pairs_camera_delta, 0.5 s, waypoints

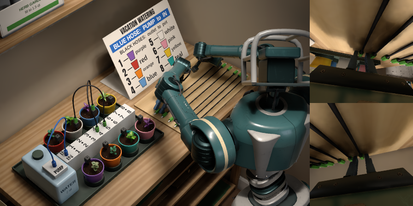R 292 -193 2313, 44 17 88, -75 -46 47, 22. L 18 26 2083, -46 88 15, 74 47 -48, 22. Base. Camera 1488, 1 -72 -69

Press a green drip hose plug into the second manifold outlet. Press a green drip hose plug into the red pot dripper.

R: position x=+0 y=+0 z=+0 rotation rx=-0.1 ry=+0.1 rz=-0.1 grip=-22 | L: position x=+0 y=+0 z=+0 rotation rx=+0.0 ry=+0.0 rz=-0.1 grip=-22 | base forward=+0 left=+0 turn_left=+0.0
